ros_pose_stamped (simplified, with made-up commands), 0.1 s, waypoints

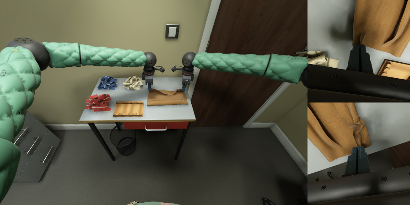R 812 -207 856, -1 0 -100, 99 -15 -1, 1. L 817 27 856, 1 0 -100, -100 -1 -1, 2. Base. Head 0 46. Camera 147 -2 1418, 69 0 -73, 0 -100 0
right_pose: {position: {x: 0.8124, y: -0.2066, z: 0.8558}, orientation: {x: -0.757, y: -0.653, z: 0.003, w: 0.001}}
right_gripper: {position: 0.0014}
left_pose: {position: {x: 0.8169, y: 0.0265, z: 0.8558}, orientation: {x: -0.710, y: 0.704, z: -0.002, w: 0.003}}
left_gripper: {position: 0.0016}
base: {forward: 0.0000, left: 0.0000, turn_left: 0.000}
head: {pan: 0.000, tilt: 0.800}

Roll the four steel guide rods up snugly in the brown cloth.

right_pose: {position: {x: 0.8094, y: -0.2098, z: 0.8754}, orientation: {x: -0.753, y: -0.657, z: 0.003, w: 0.001}}
right_gripper: {position: 0.0001}
left_pose: {position: {x: 0.8081, y: 0.0293, z: 0.8757}, orientation: {x: -0.709, y: 0.705, z: 0.000, w: -0.001}}
left_gripper: {position: 0.0000}
base: {forward: 0.0000, left: 0.0005, turn_left: 0.000}
head: {pan: 0.012, tilt: 0.793}
